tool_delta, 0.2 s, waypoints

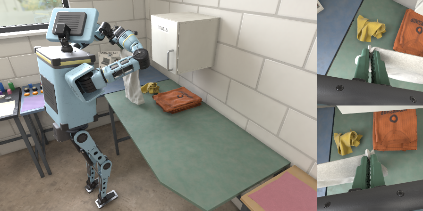R -165 471 1521, 47 79 40, 65 1 -76, 4. L -308 470 1687, 47 79 39, 64 0 -77, 7. Base. Camera 950, -1 52 85, 100 1 0

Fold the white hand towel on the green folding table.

R500500502500500500496 L501498502501500500501 B500500500
